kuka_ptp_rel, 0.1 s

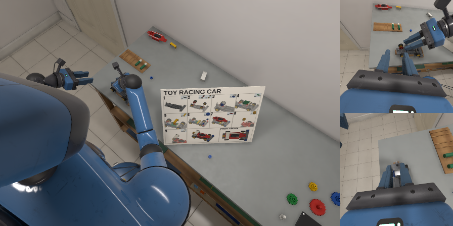R joints -44 28 86 24 -73 148, 477 297 75, 16 71 -69, 98 -22 1, 23. L joints 58 1 134 60 -109 132, 404 388 150, 75 -34 -57, -42 -91 -1, 35. Torso joints 557. Base. Camera 75 -259 1002, 37 22 -90, 48 -88 -2

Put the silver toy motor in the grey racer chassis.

R: PTP_REL {A1 0.03, A2 -0.02, A3 -0.38, A4 0.44, A5 0.44, A6 -0.39}
R: GRIP(0.0)
